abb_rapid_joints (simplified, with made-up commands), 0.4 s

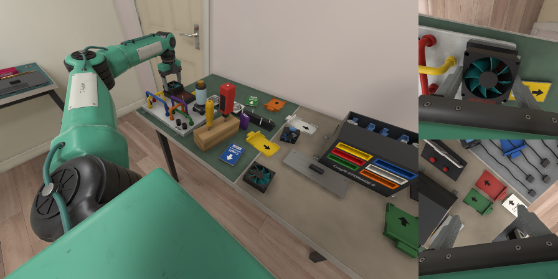R joints 141 47 -127 89 -58 94 72, 583 -346 284, 0 0 -100, -64 -77 0, 96. L joints 112 71 -115 56 98 -90 -105, 566 743 81, 0 0 -100, 100 2 0, 79. Torso joints 481. Base. Camera 114 56 474, 51 48 -71, 68 -73 0
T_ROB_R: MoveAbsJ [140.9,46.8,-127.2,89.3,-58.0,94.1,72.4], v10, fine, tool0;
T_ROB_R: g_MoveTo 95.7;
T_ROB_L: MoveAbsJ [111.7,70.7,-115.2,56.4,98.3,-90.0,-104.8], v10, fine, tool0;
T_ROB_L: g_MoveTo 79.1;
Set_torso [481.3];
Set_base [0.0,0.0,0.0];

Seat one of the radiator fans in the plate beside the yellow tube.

T_ROB_L: MoveAbsJ [110.5,70.8,-115.1,56.6,98.5,-88.9,-104.8], v30, fine, tool0;
T_ROB_L: g_MoveTo 73.2;
